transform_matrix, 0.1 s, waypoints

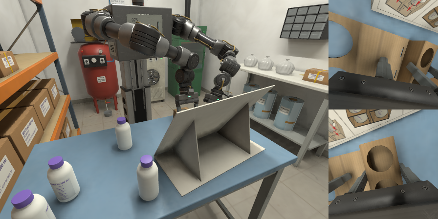R 484 41 895, 30 -6 -95, -18 -98 1, 84. L 507 165 866, 11 -44 -89, -16 -89 42, 0. Base. Camera 1018 -436 1294, -76 47 -45, 53 85 -1
right matrix: 0.938 -0.177 0.299 0.484 -0.166 -0.984 -0.061 0.041 0.305 0.007 -0.952 0.895; gripper: 0.084
left matrix: 0.981 -0.160 0.109 0.507 -0.097 -0.895 -0.436 0.165 0.167 0.417 -0.893 0.866; gripper: 0.000
base: 0.000 0.000 0.000

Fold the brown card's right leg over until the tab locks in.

right matrix: 0.937 -0.169 0.305 0.486 -0.162 -0.986 -0.049 0.040 0.309 -0.003 -0.951 0.891; gripper: 0.094
left matrix: 0.983 -0.149 0.104 0.507 -0.089 -0.894 -0.440 0.163 0.158 0.423 -0.892 0.857
